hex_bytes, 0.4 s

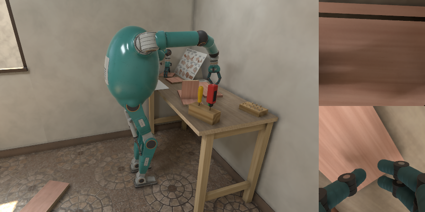R 436 466 1485, 12 99 -6, 92 -13 -37, 13, tips 0 -16 145, 12 15 146, -12 14 146. L 90 554 2055, 0 100 0, 29 1 96, 126, tips 0 88 137, 12 -86 139, -12 -86 139. Base. Camera 1325, 0 41 91, 100 -1 0

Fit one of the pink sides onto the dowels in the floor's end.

800800800800800800E3B80080080080080080080080080087D7D58027F7814AF6000800800800800800800800800800800800800
